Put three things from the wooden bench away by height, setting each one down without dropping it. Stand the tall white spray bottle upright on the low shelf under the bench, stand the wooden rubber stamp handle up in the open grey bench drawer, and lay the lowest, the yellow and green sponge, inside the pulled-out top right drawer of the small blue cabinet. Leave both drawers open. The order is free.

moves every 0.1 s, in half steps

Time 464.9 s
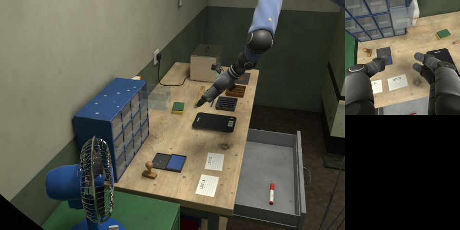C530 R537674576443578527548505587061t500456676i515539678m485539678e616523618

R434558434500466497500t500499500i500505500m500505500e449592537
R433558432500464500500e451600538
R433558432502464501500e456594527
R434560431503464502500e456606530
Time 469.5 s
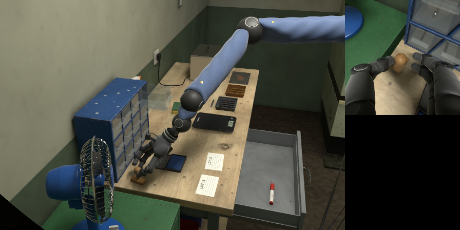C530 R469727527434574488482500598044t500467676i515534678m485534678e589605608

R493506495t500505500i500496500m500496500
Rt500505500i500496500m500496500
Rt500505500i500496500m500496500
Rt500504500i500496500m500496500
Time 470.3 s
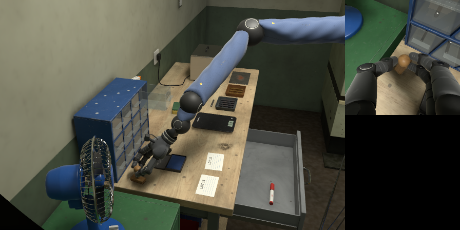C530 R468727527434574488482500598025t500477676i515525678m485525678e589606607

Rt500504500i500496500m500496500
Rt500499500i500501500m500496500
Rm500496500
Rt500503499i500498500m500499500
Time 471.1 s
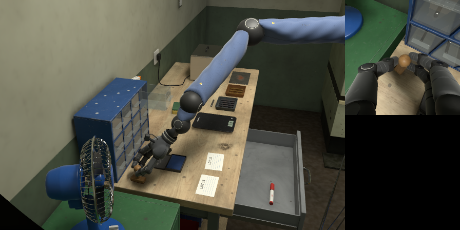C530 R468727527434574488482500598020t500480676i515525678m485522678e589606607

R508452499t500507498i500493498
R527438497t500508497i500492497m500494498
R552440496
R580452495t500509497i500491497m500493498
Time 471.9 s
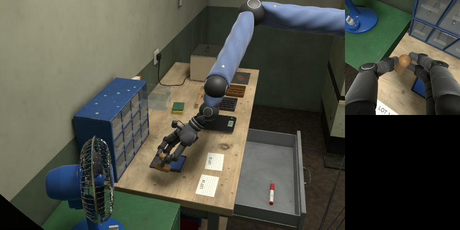C530 R498712526433574487481500598019t500481676i515524678m485521677e591589622

R615502494501498498500
R615502494
R615502494
R612504494e503492507
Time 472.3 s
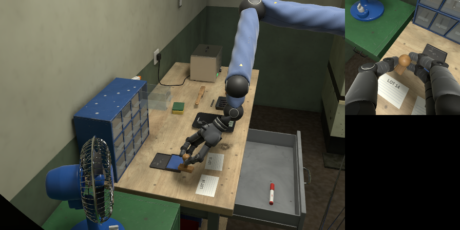C530 R521712526434574487480500598019t500481676i515524678m485521677e593586627

R612504494
R615506494501498498500
R614506495
R616508496
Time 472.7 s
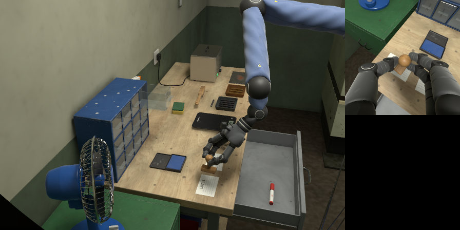C530 R544713525434574486479500598019t500481676i515524678m485521677e593585628

R614510495
R616512496e492508470
R616514496e489512457
R610516497e487514449
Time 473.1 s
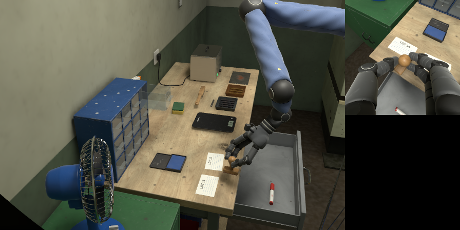C530 R565715525434574486479500598019t500481676i515524678m485521677e592586623

R609522499e487518442
R598530504
R589540507502502501500
R568556512502504501500
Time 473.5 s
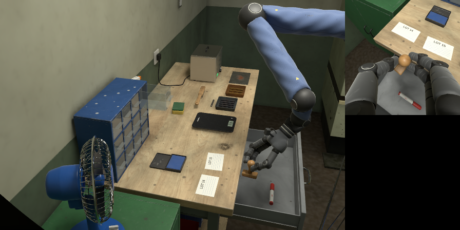C530 R587722527434574485479501598019t500481676i515524678m485521677e590591611

R555576512503506500500
R538594512
R529606508
R520610507500502500500e503590502
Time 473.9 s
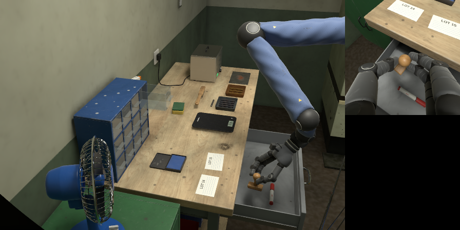C530 R594743529434574488482500598019t500481676i515524678m485521677e588608603

R512602504e511594530
R507588500e518600564
R504574501e521590577
R502554501e519560563
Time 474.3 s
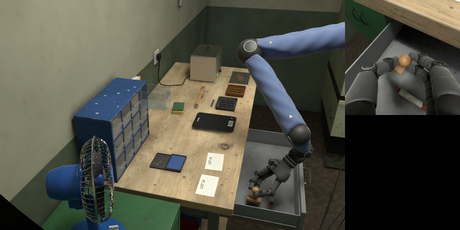C530 R594759530433574489482499598019t500481676i515524678m485521677e592630612

R503536500e514532542
R502514497e506504519
R503502495
hold
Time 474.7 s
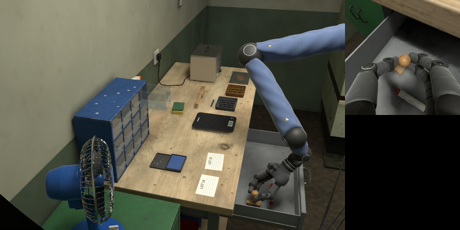C530 R595765530434574488482500598019t500481676i515524678m485521677e594636618

hold
hold
hold
hold
R505496496
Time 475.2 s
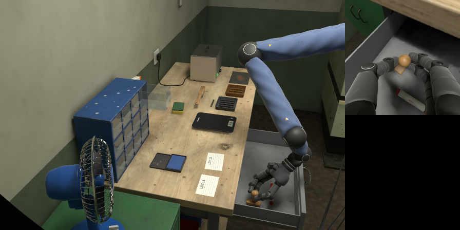C530 R595764530434574488482500598019t500481676i515524678m485521677e594635618

hold
hold
hold
R502500497
R502502497
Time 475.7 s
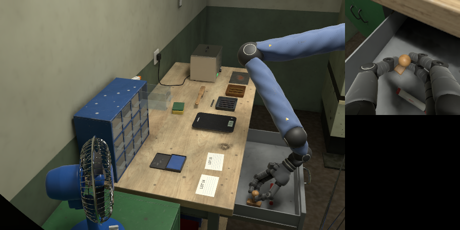C530 R595765530434574488482500598019t500481676i515524678m485521677e594636618

R502504497
R502504497
R501506498
R501498498
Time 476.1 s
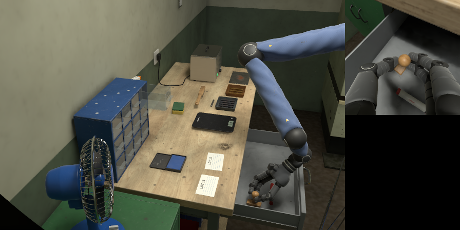C530 R595765530434574488482500598019t500481676i515524678m485521677e594636617

hold
R502496497i500490497m500494499
hold
hold
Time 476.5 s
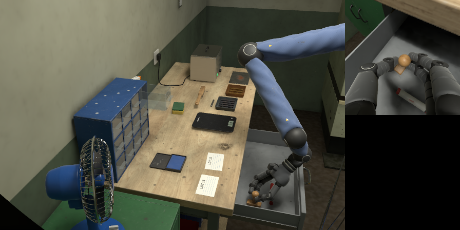C530 R595765530434574488482500598019t500481676i515524678m485521677e594636617

hold
Rt500507498i500492498m500495499
Rt500503499i500497499m500498499
R501498498t500499500i500501500m500501500
Rt500498500i500502500m500502500
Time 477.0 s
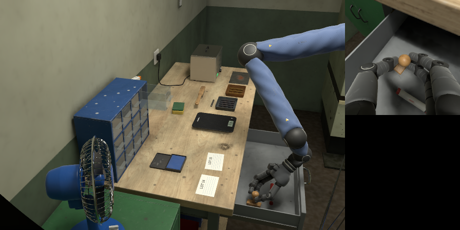C530 R595765530434574488482500598022t500479677i515525678m485522678e594636617

Rt500497500i500503500m500504500
Rt500496500i500504500m500505500
Rt500486500i500512500m500512500
Ri500509500m500510500
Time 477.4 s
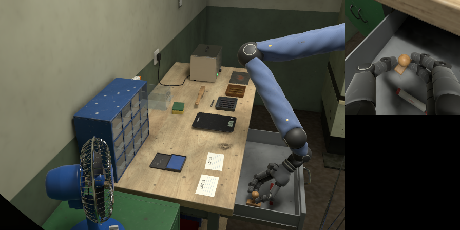C530 R595765530434574488482500598033t500473677i515530678m485527678e594635617

Ri500504500
hold
Ri500499500
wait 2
R513478499t500509500i500492500m500492500
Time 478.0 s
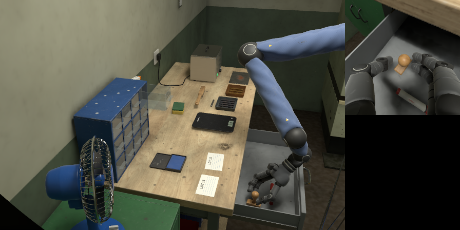C530 R595765530434574488482500598048t500464677i515534678m485534678e594635617

R523460502t500512500i500488500m500489500
R528452505t500512500i500488500m500489500
R521450508500502500500t500502499i500498500m500499500
R512440514494506498500t500506498i500496499m500496499
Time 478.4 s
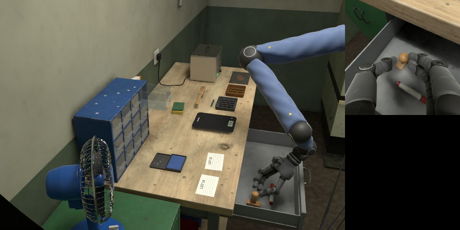C530 R600757531434574487482501598025t500476677i515523678m485524678e597642625

R502430521490508497500t500502500i500499500m500499500
R487430528486510495500t500506499i500495499m500496499
R477432533483512493500t500508498i500493499m500494499
R468434538480512490500t500499501i500499501m500498501
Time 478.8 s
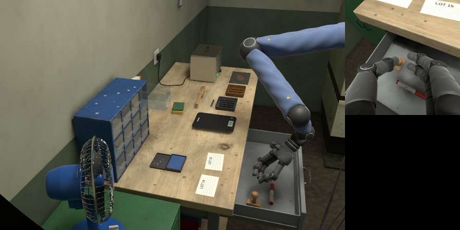C530 R597743537436576485489511599016t500481675i515520677m485521677e599634639

R461432544477512488500t500500501i500499500m500500501
R456434552477510488500t500495502i500503501
R451434561477510488500
R450440570479508488500
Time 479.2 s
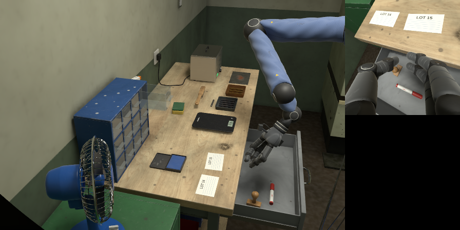C530 R589731548441578479499526597019t500479677i515520678m485521678e609618667

R448444581479506488500
R447452588482504487500e608456641
R445456594484504488500e607458623
R446462597485502490500e609468605
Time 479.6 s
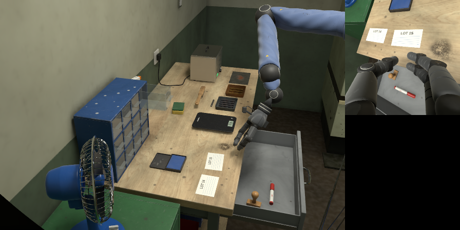C530 R578721566447580472507537592020t500478677i515521678m485521678e629608693

R446468599487500491500e606476595
R450472602490500490500e596478578
R449476603490500490500
R451480603491498491500e577480555
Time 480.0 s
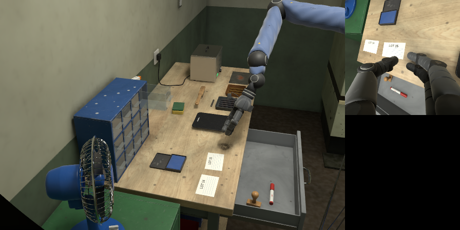C530 R568716584452581466510544589020t500478677i515521678m485521678e648603709

R453482604493498493500e569480544
R451484603493496493500e559484537
R453488604493496493500e552492530
R452488606495496494500e541490522
